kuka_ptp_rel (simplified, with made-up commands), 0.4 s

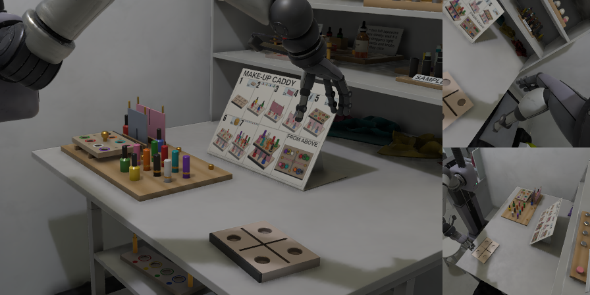R joints 145 25 -50 76 -124 53 96, 468 -516 1085, 1 1 -100, 100 3 1, 81, tips 13 -10 103, 18 89 104, 3 90 105, -11 90 102. Torso joints 797. Base. Camera -283 -1210 1327, 58 76 -30, 80 -60 2

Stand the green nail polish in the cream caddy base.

PTP_REL {A1 -3.60, A2 5.02, A3 13.11, A4 2.89, A5 2.37, A6 -6.67, A7 -8.26}
